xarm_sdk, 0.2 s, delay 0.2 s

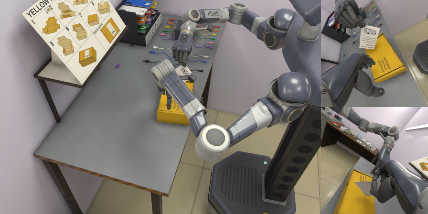R 466 -53 195, -3 42 -91, 10 90 41, 0, tips 17 38 108, 19 49 109, 7 45 63, -10 43 56, -22 41 51. L 496 117 148, -2 13 -99, -15 98 13, 76, tips 15 -2 124, 21 -92 125, 4 -92 125, -12 -92 121, -28 -94 108. Base. Camera 319 954 1005, 17 -67 -73, -97 -23 -2
right.set_servo_cartesian([466.1, -53.1, 195.2, 155.5, -3.7, 175.4])
right.set_gripper_position(0)
right.move_thumb(16.9, 38.3, 107.9)
right.move_index(19.5, 49.0, 108.7)
right.move_middle(6.7, 45.4, 63.0)
right.move_ring(-10.4, 43.2, 56.1)
right.move_little(-22.0, 41.4, 51.2)
left.set_servo_cartesian([496.0, 117.0, 148.4, 172.3, -0.2, -171.5])
left.set_gripper_position(670)
left.move_thumb(14.6, -1.7, 124.2)
left.move_index(20.7, -92.3, 125.4)
left.move_middle(3.9, -92.4, 125.2)
left.move_ring(-12.2, -92.3, 121.3)
left.move_little(-27.8, -93.7, 107.6)
base.move(0.0, 0.0, 0.0)

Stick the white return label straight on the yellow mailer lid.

right.set_servo_cartesian([459.0, -48.4, 188.7, 144.3, 0.3, 164.7])
right.move_thumb(21.9, 60.3, 91.0)
right.move_index(23.6, 31.9, 93.7)
right.move_middle(6.7, 45.5, 63.0)
right.move_ring(-10.7, 42.7, 55.5)
right.move_little(-21.3, 40.6, 51.4)
left.set_servo_cartesian([495.9, 116.7, 147.6, 172.2, -0.1, -171.5])
left.set_gripper_position(672)
left.move_thumb(14.7, -1.8, 124.9)
left.move_index(20.7, -92.9, 125.2)
left.move_middle(3.8, -92.4, 125.2)
left.move_ring(-12.2, -92.4, 121.3)
left.move_little(-27.9, -94.1, 107.4)
base.move(0.1, 0.1, 0.0)
